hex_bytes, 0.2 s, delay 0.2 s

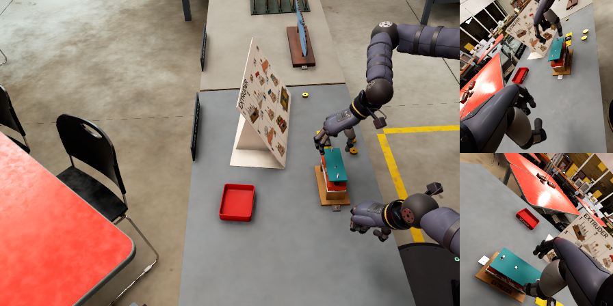R 255 926 943, 0 100 0, -100 0 0, 61, tips 15 9 125, 24 85 126, 6 85 126, -10 40 66, -21 39 59. L 286 927 638, 0 100 0, 65 0 -76, 13, tips 18 -27 106, 17 -67 107, 6 -44 74, -10 -40 66, -22 -39 60. Base. Camera 1923, -5 70 71, 100 7 0

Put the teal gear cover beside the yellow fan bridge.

8407FE84380080080058D800800800800800800800800800800800800800800800800800800800800800DC4800800800800800800800800800800800800800800800800800800
